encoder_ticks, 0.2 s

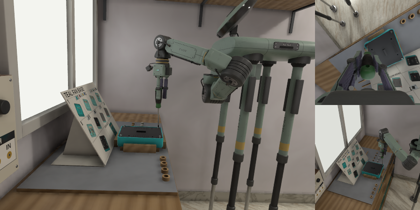R joints -90 108 59 122 57 105 -11, 531 134 1001, 0 1 -100, 50 86 0, 31. Torso joints 587. Base. Camera 600 1152 1144, -5 -98 -19, -100 4 6
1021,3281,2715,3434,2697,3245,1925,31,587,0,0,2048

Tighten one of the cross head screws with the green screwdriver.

1026,3279,2714,3434,2705,3249,2240,23,586,0,0,2048
